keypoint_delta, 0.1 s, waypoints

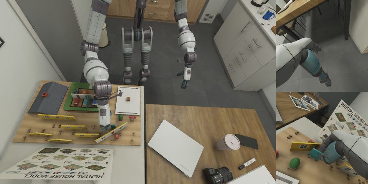R -122 833 253, 0 100 -8, -1 -8 -100, 0, tips 22 47 152, 34 67 154, 9 68 154. L 512 1040 778, -12 99 12, -23 -15 96, 119, tips 22 14 152, 30 -130 154, 6 -130 154. Base. Camera 1661, 7 85 52, 100 -8 0

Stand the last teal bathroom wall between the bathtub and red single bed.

R490450510500500496500500504t503525490i497488495m499488494 L500500501501501498500498498 B500500500
